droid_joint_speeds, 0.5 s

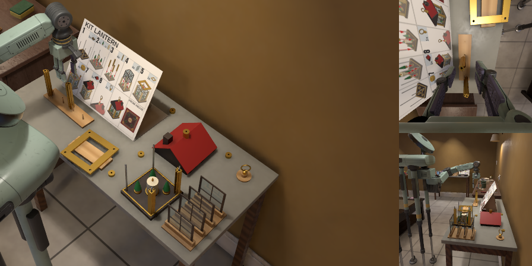R joints -80 106 73 97 71 104 77, 652 238 220, 0 -1 -100, -99 14 0, 42. Torso joints 619. Base. Camera -303 -812 1504, 59 30 -75, 54 -84 8

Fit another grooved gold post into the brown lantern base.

[0.01, -0.11, 0.16, -0.55, 0.26, -0.02, 1.24, 0.65, -0.002, 0.000, 0.000, 0.000]
